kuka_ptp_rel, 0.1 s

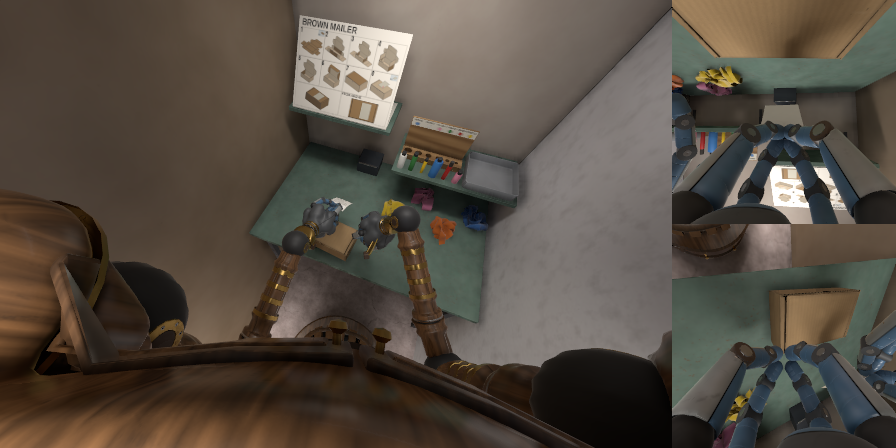R joints -70 -7 48 122 20 -95 1, 519 -20 155, 22 37 -90, 85 38 36, 12, tips 0 -16 179, 16 0 179, 0 16 179, -16 0 179. L joints -10 -22 -1 126 7 -43 -53, 596 112 205, 84 -25 -47, -12 77 -62, 3, tips 0 11 178, 10 0 178, -1 -12 177, -11 0 177. Torso joints 530. Base. Head 10 60. Camera 99 12 958, 49 9 -87, 18 -98 0

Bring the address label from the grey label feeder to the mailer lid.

L: PTP_REL {A1 -0.61, A2 -2.98, A3 0.76, A4 1.39, A5 1.09, A6 1.94, A7 -1.04}
L: GRIP(0.0)
